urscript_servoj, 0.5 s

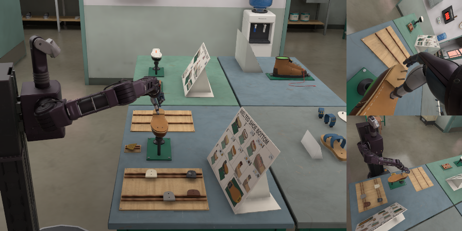R joints 108 11 -111 76 106 -38 -17, 581 101 176, 27 -6 -96, 27 96 1, 77, tips 13 -7 104, 20 83 106, 5 83 106, -8 34 55, -18 33 47. Torso joints 599. Base. Camera 137 -1671 970, 26 87 -41, 96 -27 2
servoj([1.8915, 0.1892, -1.9333, 1.3334, 1.8527, -0.6653, -0.2894])
rq_move(10)
set_thumb([0.013, -0.007, 0.104])
set_index([0.020, 0.083, 0.106])
set_middle([0.005, 0.083, 0.106])
set_ring([-0.008, 0.034, 0.055])
set_little([-0.018, 0.033, 0.047])
set_torso([0.599])
set_base([0.000, 0.000, 0.0000])

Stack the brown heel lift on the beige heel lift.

servoj([1.8993, 0.1893, -1.9192, 1.3268, 1.8623, -0.6834, -0.2957])
rq_move(16)
set_thumb([0.013, -0.005, 0.105])
set_little([-0.017, 0.033, 0.051])
set_base([0.000, 0.000, 0.0002])
